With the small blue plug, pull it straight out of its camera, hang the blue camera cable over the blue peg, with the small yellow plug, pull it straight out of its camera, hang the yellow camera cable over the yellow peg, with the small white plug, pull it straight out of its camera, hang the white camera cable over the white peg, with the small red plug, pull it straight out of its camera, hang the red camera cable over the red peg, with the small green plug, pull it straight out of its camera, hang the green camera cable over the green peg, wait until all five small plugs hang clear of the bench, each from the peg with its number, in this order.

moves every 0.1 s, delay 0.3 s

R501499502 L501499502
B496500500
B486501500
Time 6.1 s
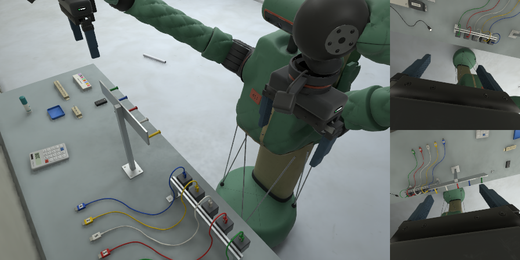C544 R430588414500600500441500581110e433589528 L544592332500600500441500581110e670553341

L502497503 B473502500
B460502500
B450503500
B443504500
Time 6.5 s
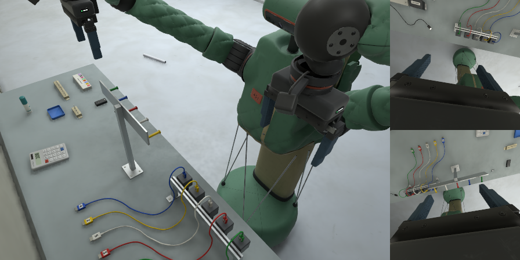C544 R434589417501600501441500581110e438589531 L548593334501600501441500581110e676554344

B440504500
B439503501
B444503501
B450503500
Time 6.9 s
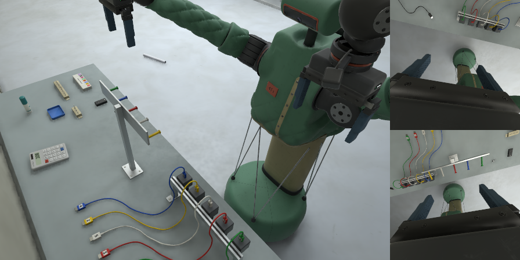C544 R456587431500600500441500581110e458589544 L570592349500600500441500581110e696553357

B459503500
B473502500
B486501500
hold
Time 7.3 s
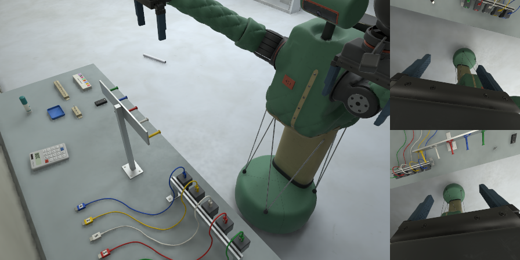C544 R474587442500600500441500581110e476589554 L588592360500600500441500581110e713553368

R497501500
hold
hold
hold
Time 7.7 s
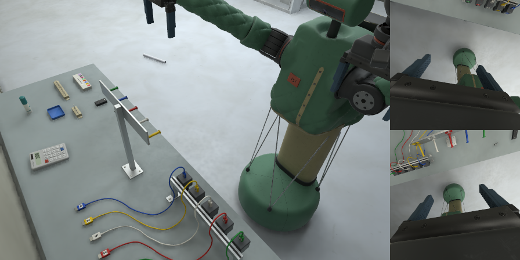C544 R475589443500600501441500581110e479589556 L590593361501600500441500581110e715553370

hold
hold
hold
hold
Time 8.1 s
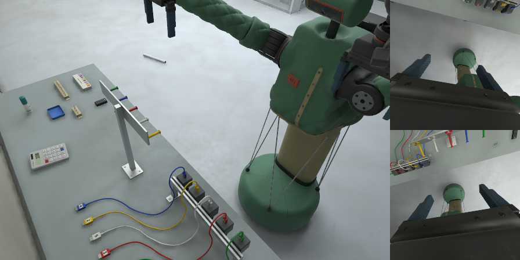C544 R477587444500600500441500581110e479589557 L591592362500600500441500581110e717553371

R503509496498500503460e503494503
R507521491496500506460e508486510
R510531486493500508460e506491511
R511539481492500510460e499503505
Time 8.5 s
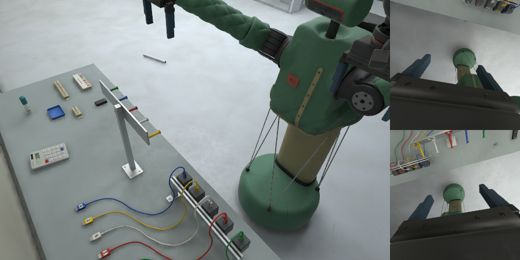C544 R476590442499600499441500581110e479587558 L590592361500600500441500581110e716553370

R510545478491499511460e494512500
R509545477491499511474e492514497
R509545477491500511500e492514495
R511543478491500511500e492514493
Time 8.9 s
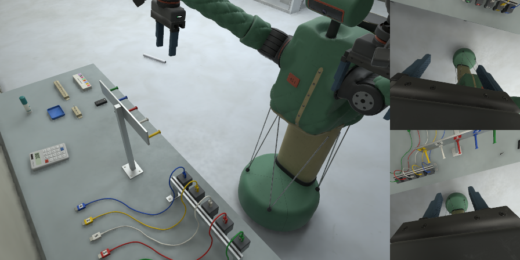C544 R481606434484598489441500581041e480586562 L591592361500600500441500581110e716553370

R512544479491499512500e492515491
R512543479491499512500e492514488
R512543478491499511500e492514484
R511543478491499511500e492514481
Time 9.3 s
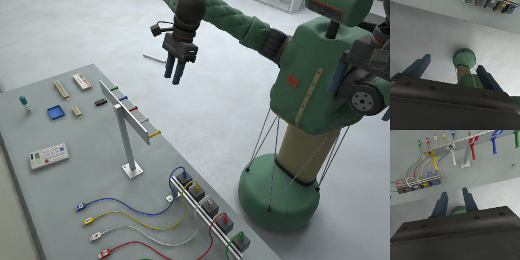C544 R485626424468592477440500580036e478591560 L590592361500600500441500581110e716553371

R511544479491500511500e492515478
R511544479491500511500e492516475
R511541479491499511500e493517472
R512542479491499511500e493519468
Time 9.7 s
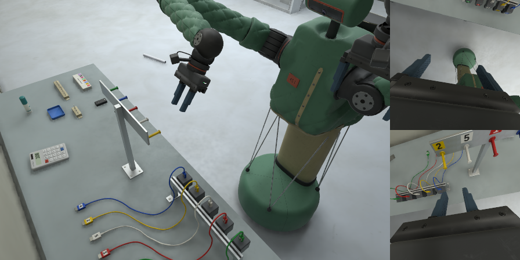C544 R490646414453581465440500580036e475596553 L591592361500600500441500581110e716553370

R512543478491499511500e493521465
R512543479491500512500
R511540480492500511500
R511537482492499510500
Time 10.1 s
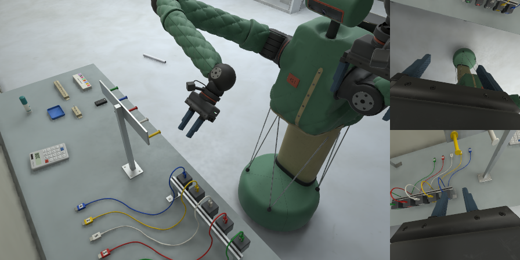C544 R495665404442567455439500579036e472603540 L591592361500600500441500581110e716553371

R509529486494499508500
R506518491496500506500
R503509497497500503500
hold
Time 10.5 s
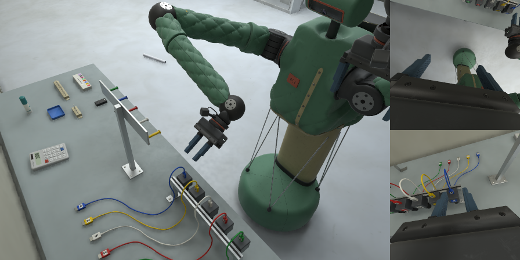C544 R499681395433553448439500579036e471612525 L590592361500600500441500581110e716553371

hold
hold
hold
hold
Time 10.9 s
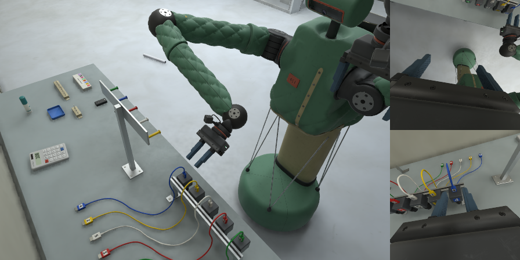C544 R500683394432550447439500579036e471615523 L591592361500600500441500581110e716553371

R501498501
R501497502
hold
R500498502
hold
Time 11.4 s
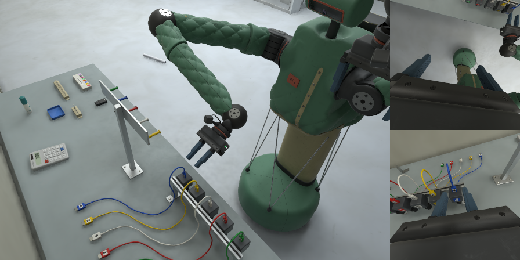C544 R500683394432550447438500579036e471614523 L591592361500600500441500581110e716553371

hold
R496504497
R491509492500501500500
R487513489
R487514488
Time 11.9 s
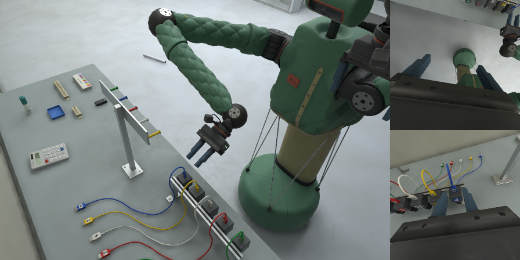C544 R500683394432550447438500579036e471615522 L591592361500600500441500581110e716553371

R488512490
R490509492500500500500
R494505496
R497502498
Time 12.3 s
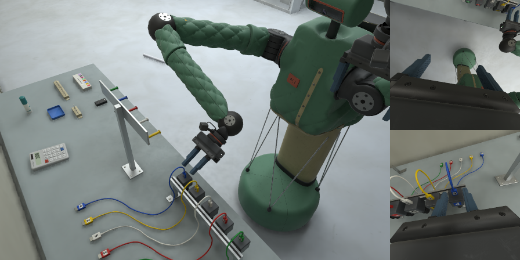C544 R494689389431550447439500579036e471619519 L590592361500600500441500581110e716553371

hold
hold
R500498502500500500472
hold
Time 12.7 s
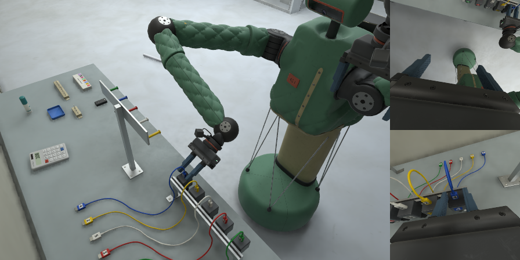C544 R492692386431550447439500579036e470621518 L591592361500600500441500581110e716553371

hold
hold
hold
R500496502
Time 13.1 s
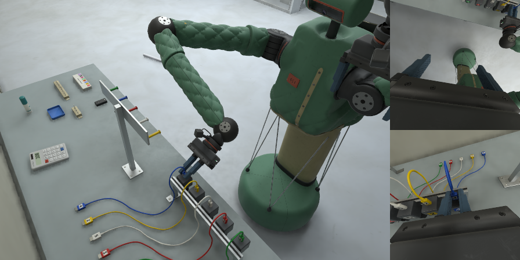C544 R492692386431550447439500579014e470621518 L591592361500600500441500581110e716553371

R500494502
R500490502
R500485502
R500480502
R500481502e503490499
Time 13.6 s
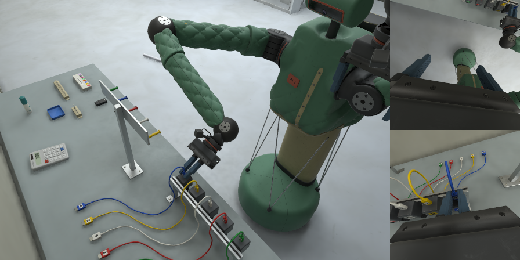C544 R492692386432551448439500579014e471620518 L590592361500600500441500581110e716553371

R500489501
R500495500
hold
hold
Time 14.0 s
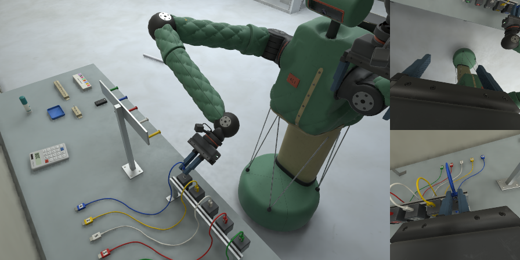C544 R492684387431550447439500579014e471615520 L591592362500600500441500581110e716553371

hold
hold
R492496514
R483493527
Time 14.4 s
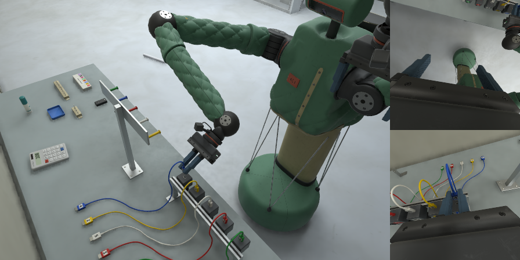C544 R492684386431550448439500579014e471615519 L590592361500600500441500581110e716553371

R475491539
R470489544
R469488546
R469488546e499500556
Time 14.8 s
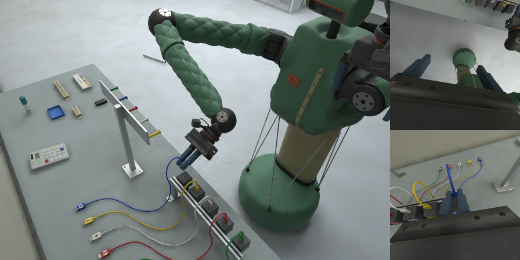C544 R487683394431550447439500579014e469615532 L591592361500600500441500581110e716553371

R471489544e502500554
R470489545e504503555
R468489546500501500500e505506557
R468488544e507507553
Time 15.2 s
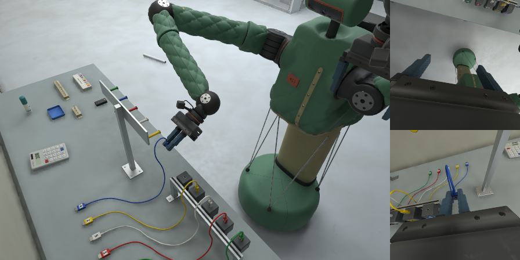C544 R473679413431550447439500579014e468614558 L591592361500600500441500581110e716553371

R467488541e509507550
R467486537e510508546
R468482532e511504539
R471476527
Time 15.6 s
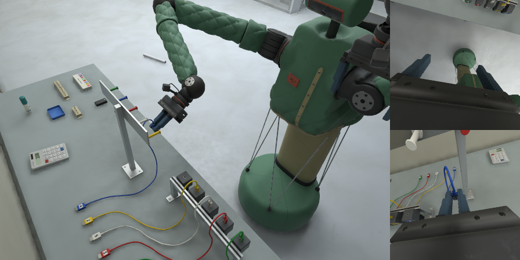C544 R460674432431550448440500580014e472617583 L591592361500600500441500581110e716553370

R483467517
R492457509
R497454504e507482504
R496456506
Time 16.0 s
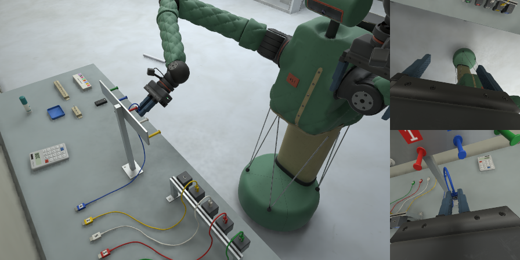C544 R446666444431550448440500580014e477617598 L590592362500600500441500581110e716553370

R489466514
R482479521
R478497519
R479513512
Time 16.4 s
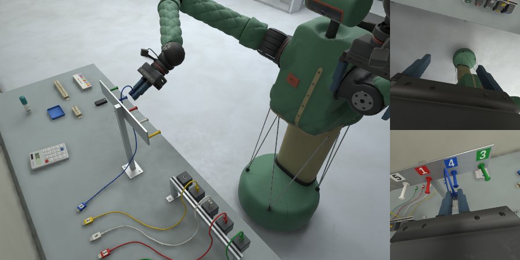C544 R444648447431550448440500580014e481612603 L590592361500600500441500581110e716553370

R484523501e495508496
R490528494e492507488
R495533492e491509487
R497537494e491512489
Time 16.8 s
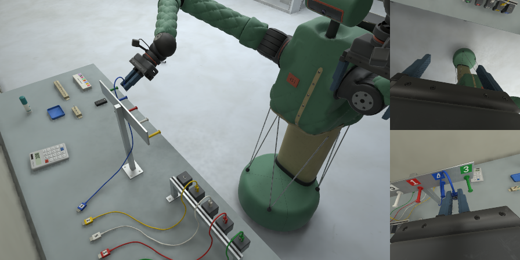C544 R434649453431550448440500580014e481616607 L590592362500600500441500581110e716553370

R499542496e490516488
R501545497e490518488
R502548497e490518487
R502546497
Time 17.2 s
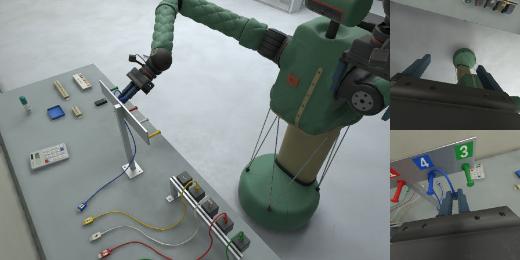C544 R431665450431550448440500580014e478621604 L590592361500600500441500581110e716553370

R502535497
R502525499
R502512500
hold
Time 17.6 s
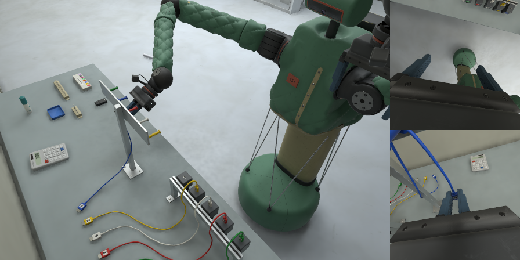C544 R432685449431550448440500580014e475628600 L590592362500600500441500581110e716553370

hold
hold
hold
hold
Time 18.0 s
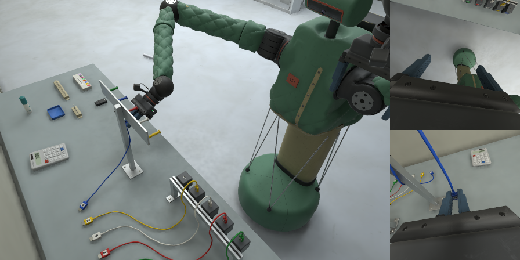C544 R432690449431550448440500580014e474630599 L590592362500600500441500581110e716553370

hold
hold
hold
R501499500500500500522
